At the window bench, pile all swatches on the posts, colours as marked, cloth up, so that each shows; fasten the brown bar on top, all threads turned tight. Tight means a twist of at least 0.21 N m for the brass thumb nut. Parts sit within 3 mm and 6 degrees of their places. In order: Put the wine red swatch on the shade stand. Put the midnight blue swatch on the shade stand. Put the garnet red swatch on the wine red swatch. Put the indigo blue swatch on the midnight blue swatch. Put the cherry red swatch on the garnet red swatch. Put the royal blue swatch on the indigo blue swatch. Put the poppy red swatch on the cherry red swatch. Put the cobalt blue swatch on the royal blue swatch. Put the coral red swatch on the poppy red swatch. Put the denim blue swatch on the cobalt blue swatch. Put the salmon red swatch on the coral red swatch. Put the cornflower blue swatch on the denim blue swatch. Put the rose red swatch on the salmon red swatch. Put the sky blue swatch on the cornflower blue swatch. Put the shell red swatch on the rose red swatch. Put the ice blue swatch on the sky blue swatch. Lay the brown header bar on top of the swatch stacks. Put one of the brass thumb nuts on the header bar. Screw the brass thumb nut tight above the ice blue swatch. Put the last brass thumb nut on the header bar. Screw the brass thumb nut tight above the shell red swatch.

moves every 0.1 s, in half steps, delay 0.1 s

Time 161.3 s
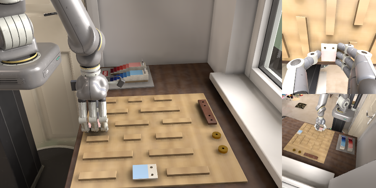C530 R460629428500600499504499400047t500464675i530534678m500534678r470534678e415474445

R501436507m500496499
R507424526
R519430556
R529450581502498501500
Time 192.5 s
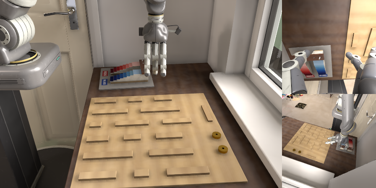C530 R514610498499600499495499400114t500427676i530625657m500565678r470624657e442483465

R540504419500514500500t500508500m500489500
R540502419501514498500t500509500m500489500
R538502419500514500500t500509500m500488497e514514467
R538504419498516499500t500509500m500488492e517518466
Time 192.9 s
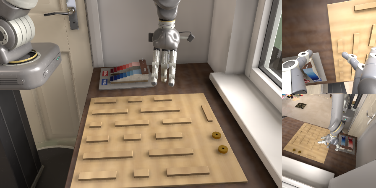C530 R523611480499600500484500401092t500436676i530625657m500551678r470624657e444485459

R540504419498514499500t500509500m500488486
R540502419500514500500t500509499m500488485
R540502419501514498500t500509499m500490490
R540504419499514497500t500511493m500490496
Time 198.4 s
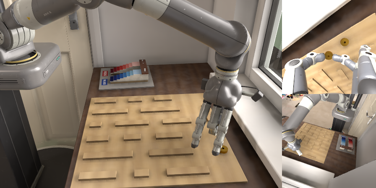C530 R557623410499600500446499416020t500477658i530604673m500520660r470606670e466522433

R468450556500444500500i500505497r500491504
R463472566500430500500e464444505
R459490573501424503500e466454501
R459496573501426503500e470462505
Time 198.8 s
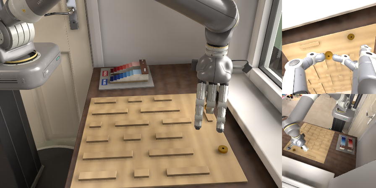C530 R550612421500600499484499401020t500477658i530606672m500520660r470596675e459508436

R460500576502426501500e472466506
R459500573502426501500e474468507
R459498573500426500500e476470508
R460498576500426500500e479474507
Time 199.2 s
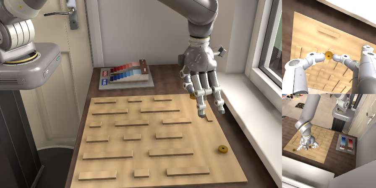C530 R541612438500600499541499409020t500477658i530608670m500520660r470595676e452499437

R458500575501426503500e481478506
R459500573501426503500e484482505
R459498573502426501500e484484505
R458498575502426501500e486484506
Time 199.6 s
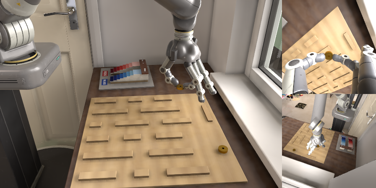C530 R532611454501600499584499446020t500477658i530608670m500520660r470595676e447494439

R459500573499426502500e489488508
R461500574499426502500
R459500573502426501500
R459498573502426501500
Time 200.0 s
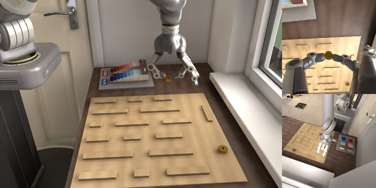C530 R524611469501600499600499494020t500477658i530608670m500520660r470595676e444491441

R459498573500426500500
R460500576500426500500e502498505
R459500573499426502500
R459500573501430503500
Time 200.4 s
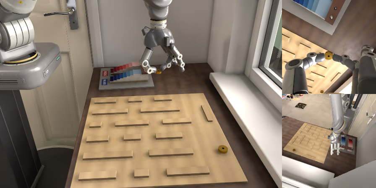C530 R515611486501600500587499549020t500477658i530608670m500520660r470595676e443489443

R458500580502448501500
R459504578500470500500
R466514559500486500500
R479522537
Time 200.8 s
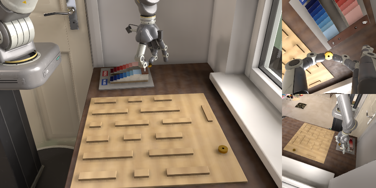C530 R506611503501600500556500583020t500477658i530608670m500520660r470595676e445488448

R490516515
hold
hold
R500500500
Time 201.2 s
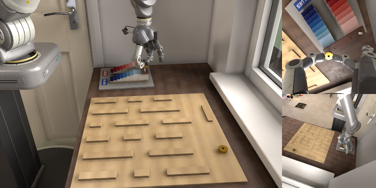C530 R502615510501600500553500585020t500477658i530608670m500520660r470595676e447489450

R500500500
hold
hold
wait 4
R499508502
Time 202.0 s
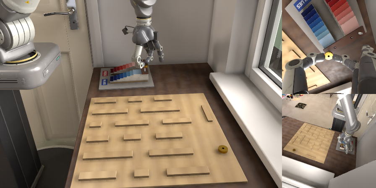C530 R502615510501600500553500585020t500477658i530608670m500520660r470595676e447489450

R498514504e511510496
R497510501
R498504499
hold
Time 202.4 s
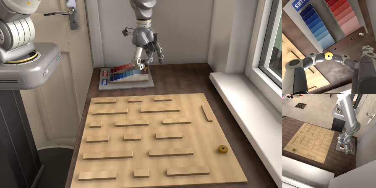C530 R502617510501600500553500585020t500477658i530608670m500520660r470595676e448491449

R501502498
R503500499
R502502501
R499508502
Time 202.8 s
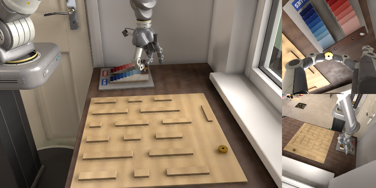C530 R502617510501600500553500585020t500477658i530608670m500520660r470595676e448491449

R498514499
hold
R500502500
hold
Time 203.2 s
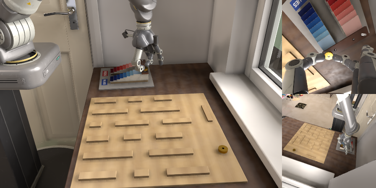C530 R502619510501600500553500585020t500477658i530608670m500520660r470595676e449491449

hold
R500502500500544500500t500506497m500491496
R500502500500588500500m500490496
R500502500500604500500e491486527
R501502498500604500500
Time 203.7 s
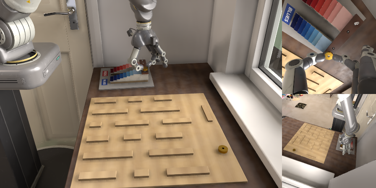C530 R502619510501600500583500555020t500477658i530608670m500520660r470595676e448490453

R501502498500606500500
R501502498500606500500
R501502498500604500500e491490527
R501502498500604500500
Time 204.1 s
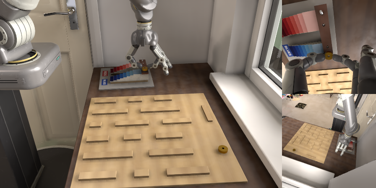C530 R502619510500600500598500478020t500477658i530608670m500520660r470595676e446486459

R501502498500604500500
R500502500500604500500
R500502500500604500500e491490527
R500502500498604499500
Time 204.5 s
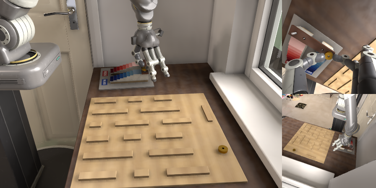C530 R503619510500600500552500415020t500477658i530608670m500520660r470595676e444484466

R500502500498604499500
R500502500500602500500e490494524
R500502500500602500500
R500502500500596500500
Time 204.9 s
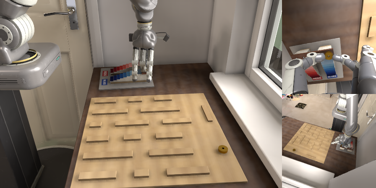C530 R502619509499600500475500403020t500477658i530608670m500520660r470595676e442482471

R500502500500560500500
R500502500500520500500
hold
hold
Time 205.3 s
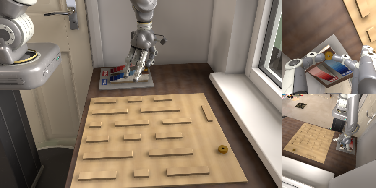C530 R502619509499600500442500419020t500477658i530608670m500520660r470595676e440481475

R500500500t500503499m500495498
R500498500500490500500t500499500m500499500
R500498500500454500500t500498500m500502500e505502485
R500498500500416500500t500497500m500503500
R500500500500400500500t500498500
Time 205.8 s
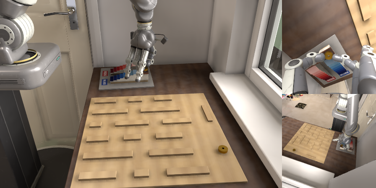C530 R502619509499600500455500411021t500476658i530608670m500520660r470595676e440481474

R500500500500396500500i500508494r500513493e512508470
R500500500500396500500i500507495r500520489
R503500499500396500500i500513490
R499500502500396500500i500510492r500516489
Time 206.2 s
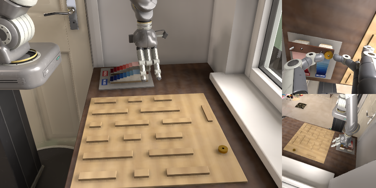C530 R502619509500600499531499405025t500474658i530612668m500523660r470606670e443483468

R499500502500398500500i500509492r500511492e512512466
R500500500502398501500t500501500r500508493
R501500498501398503500i500504497r500504497
R500500500500396500500r500502498
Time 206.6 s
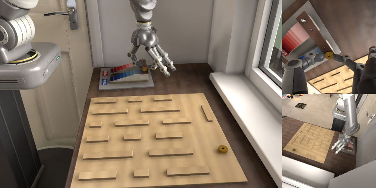C530 R502619510501600500590499456025t500474658i530622659m500523660r470622659e445485461

R499500502500396500500
R500500500500398500500e513518469
R500500500500398500500i500502498
R500500500500396500500i500502498
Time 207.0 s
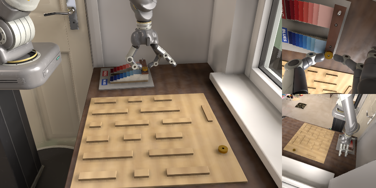C530 R502619510501600500594499534024t500475658i530623659m500523660r470624657e447488455

R499500502500404500500e513520473
R500500500500442500500
R501502498499482502500i500503497
R500500500
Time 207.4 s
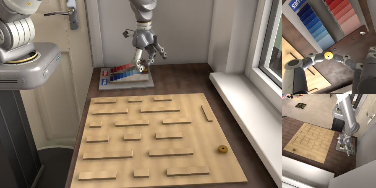C530 R502619510501600501556499583024t500475658i530623659m500523660r470624657e449492449

hold
Rt500504500i500502498m500496500
Rt500505500m500495500
Rt500505500m500495500
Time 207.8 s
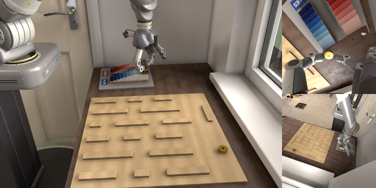C530 R502619510500600500553500585023t500476658i530622659m500522660r470624657e450492449

Rt500500499m500499499
R500502500500508500500t500502498i500502498m500495497r500498502
R500502500500544500500t500504497i500498502m500492496r500493506
R500500500500584500500t500506497i500494505m500490495r500493506
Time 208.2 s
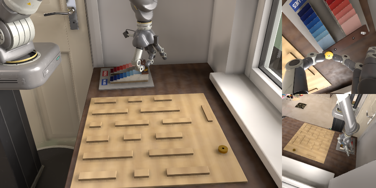C530 R502619510500600500559500581020t500477658i530621661m500520660r470623658e450492449

R500500500498600499500i500492506r500492506e488484528
R500500500498602499500i500492506m500489495r500492506
R500500500501604498500i500494505r500492506
R500500500501604498500i500493505r500492505
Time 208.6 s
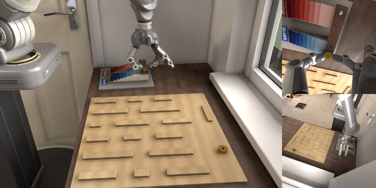C530 R502619510500600499598500518020t500477658i530612667m500520660r470613666e447488455

R500500500500602500500i500496503r500492505e491488527
R500500500500604500500r500492505
R500500500500604500500m500490495r500492505
R500500500498602499500e491490527
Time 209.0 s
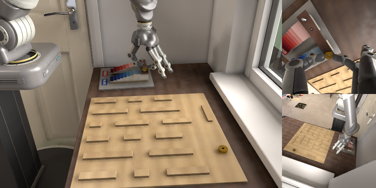C530 R502619510500600500586500450020t500477658i530608670m500520660r470605671e445485462

R500500500498602499500
R500500500500604500500
R500500500500604500500
R500500500498602499500
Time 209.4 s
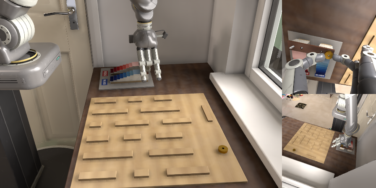C530 R502619510499600500515500401020t500477658i530608670m500520660r470599675e443483468

R500500500498602499500e490494524
R500500500500596500500
R501500498500560500500
hold
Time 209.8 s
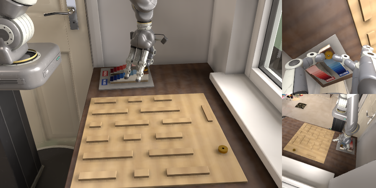C530 R502619510499600500445500416020t500477658i530608670m500520660r470599675e440482474

R501500498500502500500
hold
Rt500505497m500492496r500499500
Rt500502499m500497499
R501500498500490500500t500499500m500501500r500501500
